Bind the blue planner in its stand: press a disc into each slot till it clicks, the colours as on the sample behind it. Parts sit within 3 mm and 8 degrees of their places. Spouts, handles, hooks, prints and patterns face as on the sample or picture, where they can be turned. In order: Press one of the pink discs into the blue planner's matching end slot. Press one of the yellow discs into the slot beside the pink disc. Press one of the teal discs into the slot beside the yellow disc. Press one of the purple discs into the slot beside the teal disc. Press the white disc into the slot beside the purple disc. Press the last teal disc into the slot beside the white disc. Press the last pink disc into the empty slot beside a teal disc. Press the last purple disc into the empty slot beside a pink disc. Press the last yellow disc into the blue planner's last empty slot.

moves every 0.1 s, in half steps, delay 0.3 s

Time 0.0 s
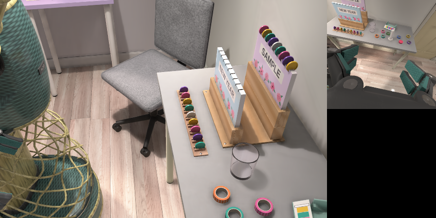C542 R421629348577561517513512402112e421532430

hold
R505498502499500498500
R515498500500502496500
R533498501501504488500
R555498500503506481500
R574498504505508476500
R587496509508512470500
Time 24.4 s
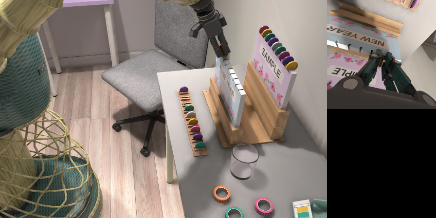C542 R550655504542590505487500599013e446556424

hold
R493486499
R484472498
R467460495e469470490
R449462490e460460483
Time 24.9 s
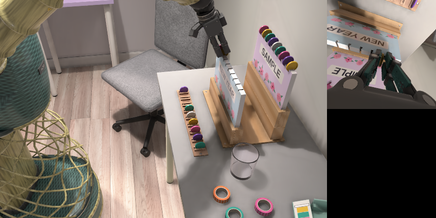C542 R550655504542590505488500599013e446555423

R432480480e453458473
R421508474500500500507
R432544471501500502500
R455572472500500504500
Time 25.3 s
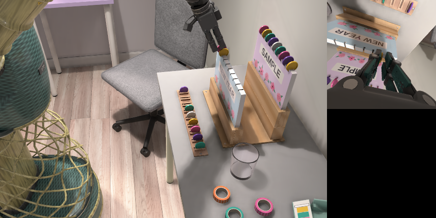C542 R541647503543590505487500599013e437547419

R468590473e509508500
R471592474499500503500e511508510
R469588475499500503500e514510511
R469588475e517512514
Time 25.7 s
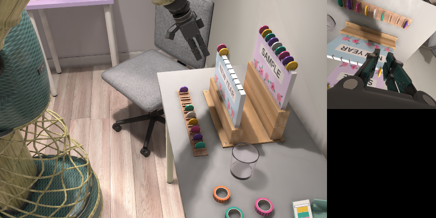C542 R528658496542591505487500599020e435545416

R473588475500500504500e519514518
R478584479
R485572487
R490558493
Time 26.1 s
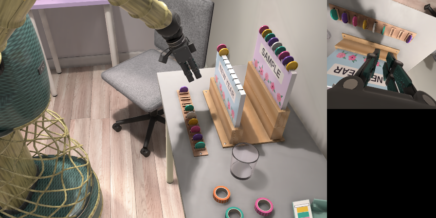C542 R522678490541591505487500599020e438548419

R497542497
R498526501
R500512500
hold
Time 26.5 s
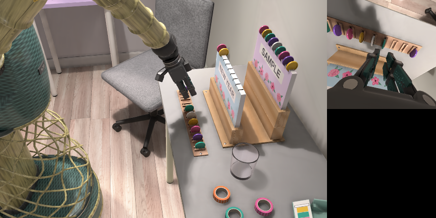C542 R519693488539592505487500599020e443551424

hold
hold
hold
R500514500
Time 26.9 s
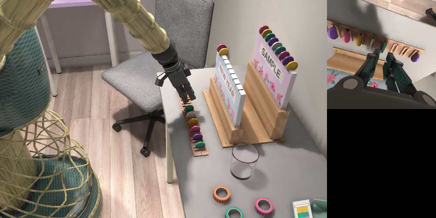C542 R519695488539592505487500599020e444552425

R500532500
R500544500e519516529
R500546500e518518531
R498538501e517518523
R498528501e514514516
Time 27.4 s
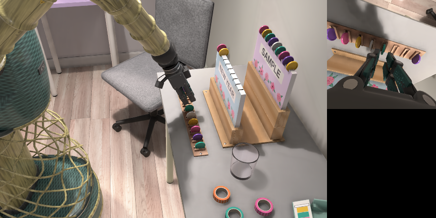C542 R519700488539592505487500599020e446555428

R500514500e507506510
R500506500
R498502501
R500500500500500500480
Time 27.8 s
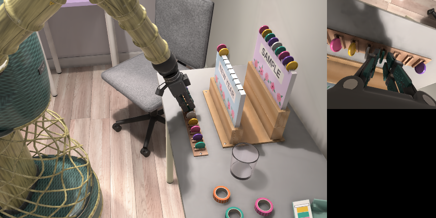C542 R519708488539592505487500599020e449557432

R500500500
hold
hold
hold
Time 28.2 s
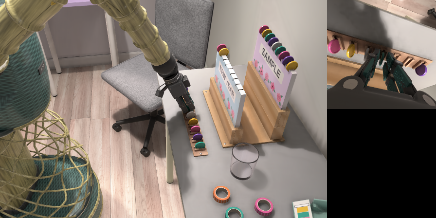C542 R520708488540592505487500599015e449558432

hold
R500482500
R500462500
R500442500
R503428503
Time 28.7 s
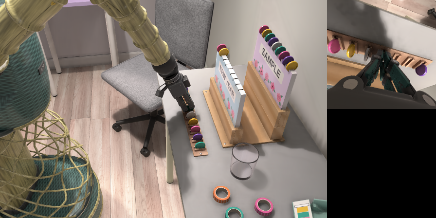C542 R519708488539592505487500599005e449557432

R511416506
R522410510
R529404511501500497500e474482461
R534400511e473480468
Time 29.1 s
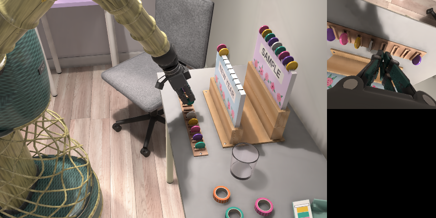C542 R520694488540592505487500599005e442551424

R533398514e476484471
R533396516499500498500
R534398513
R537402514501500497500
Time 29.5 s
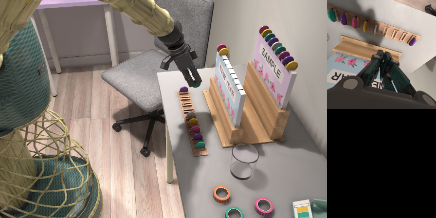C542 R526673490540591505487500599005e437547416

R550410515e497498499
R562426516501500497500
R567456518
R566482514499500498500
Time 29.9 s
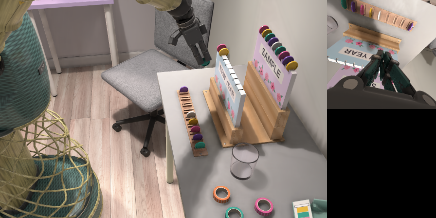C542 R534650493541591505487500599005e435546413

R551498510
R531504506
R512502503
R503500501
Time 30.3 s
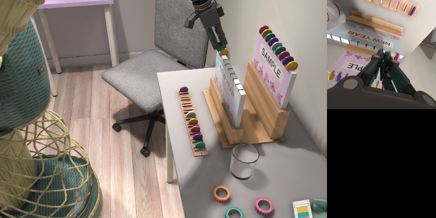C542 R548642496541591505487500599005e441551416

hold
hold
hold
R500514500
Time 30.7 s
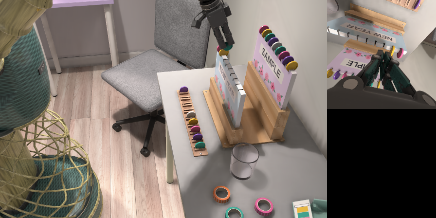C542 R551642497542590505487500599005e442552417

R498530501e504502509
R500538500
R500534500
R498528501
R499524498
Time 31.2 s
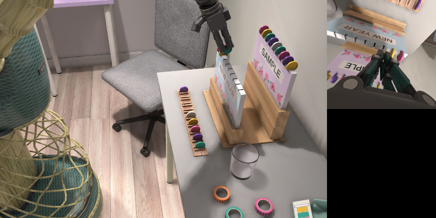C542 R551648497542591505487500599005e443553418

R500522500
R498522501
R501522502
R503530501
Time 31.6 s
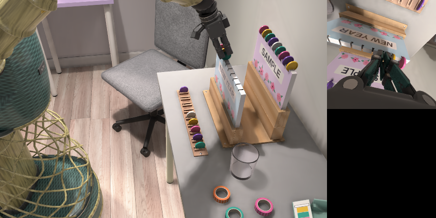C542 R551653497542590505487500599005e445555418

R504540500
R506548499
R506550499
hold
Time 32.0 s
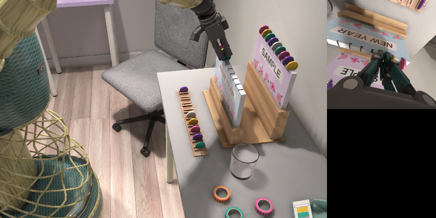C542 R551654497544590506487500599005e445555418

hold
R504534500e509508509
R503522501
R502514499
R500508500499500503510
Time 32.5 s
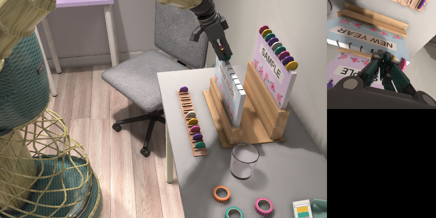C542 R551654497544589506487500599005e445555419

R500506500499500503507
hold
hold
hold
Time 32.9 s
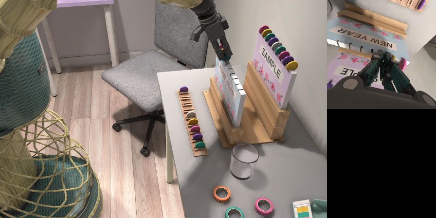C542 R551655497543590506487500599014e444555419

hold
hold
R494486501
R484470498
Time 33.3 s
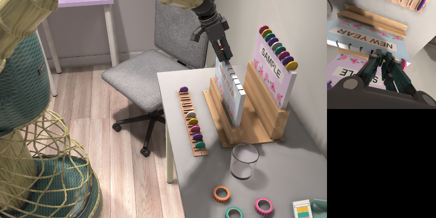C542 R551655497543590505487500599013e445555419

R464460498
R444460503500500500507e460460489
R425482514e456456500
R416510522e461462511
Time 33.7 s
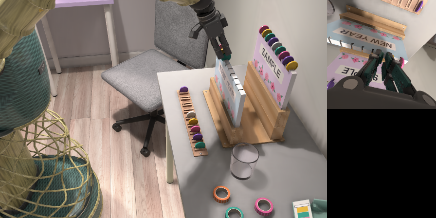C542 R547649496543590505487500599013e441552417

R429546532499500503500e484478527
R448572536e506496543
R459586540500500504500e519506553
R462588543
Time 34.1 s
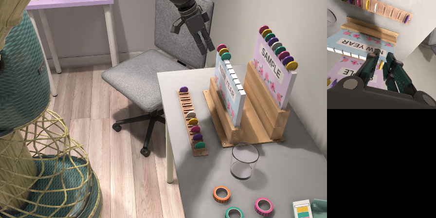C542 R531651501543590505487500599020e434544419

R463586541
R463586541499500503500e520514568
R466586537e521516572
R469584534499500503500e521520567
